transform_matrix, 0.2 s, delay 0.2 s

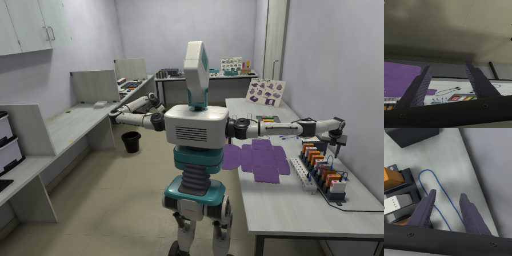R 409 -756 75, 30 -8 -95, -26 -97 0, 50. L 428 331 212, 33 -47 -82, 82 58 0, 70. Base. Camera -1041 -372 860, 86 32 -40, 33 -94 -6
right matrix: 0.919 -0.257 0.298 0.409 -0.246 -0.966 -0.076 -0.756 0.308 -0.004 -0.952 0.075; gripper: 0.050
left matrix: -0.471 0.816 0.335 0.428 0.666 0.578 -0.471 0.331 -0.578 0.001 -0.816 0.212; gripper: 0.070
base: 0.000 0.000 0.000

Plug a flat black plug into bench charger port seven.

right matrix: 0.919 -0.258 0.298 0.410 -0.246 -0.966 -0.077 -0.756 0.308 -0.002 -0.951 0.066; gripper: 0.034
